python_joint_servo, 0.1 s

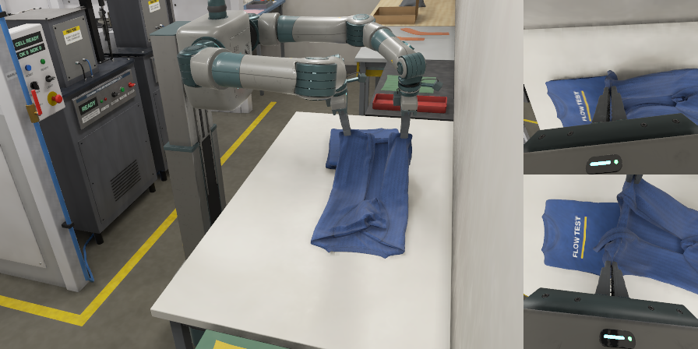R joints 94 24 -103 124 -105 66 96, 498 5 991, 16 24 -96, 14 -96 -22, 3. L joints 91 3 -99 64 -91 94 -111, 690 13 992, -3 22 -97, 14 -96 -23, 5. Torso joints 773. Base. Camera 739 -1524 1687, -31 82 -49, 95 31 -7
right.servo_j([1.648, 0.424, -1.805, 2.159, -1.841, 1.153, 1.676])
right.gripper.move(0.003)
left.servo_j([1.584, 0.057, -1.724, 1.121, -1.580, 1.649, -1.933])
left.gripper.move(0.005)
torso.move(0.773)
base.move(0.000, 0.000, 0.000)

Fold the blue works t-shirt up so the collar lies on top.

right.servo_j([1.636, 0.347, -1.792, 2.123, -1.847, 1.143, 1.696])
right.gripper.move(0.000)
left.servo_j([1.590, 0.149, -1.731, 1.224, -1.580, 1.654, -1.897])
left.gripper.move(0.007)
torso.move(0.776)
